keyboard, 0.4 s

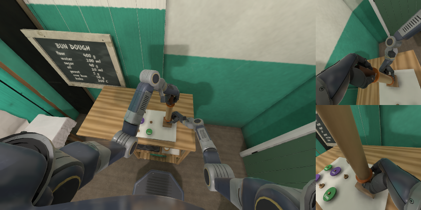R 81 767 414, -74 67 -2, -4 -1 100, 11, tips 17 29 124, 15 64 125, 6 45 62, -10 43 56, -22 42 51. L 76 530 409, -1 100 5, -95 1 -32, 16, tips 19 -31 124, 25 -61 125, 5 -64 125, -10 -43 56, -22 -41 51. Base. Head 8 54. Camera 841, 0 81 59, 100 0 0

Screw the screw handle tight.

R> thumb -1 -40 17 index -8 37 18 L> z2 thumb 7 27 10 index 3 -14 4 middle -1 -18 7
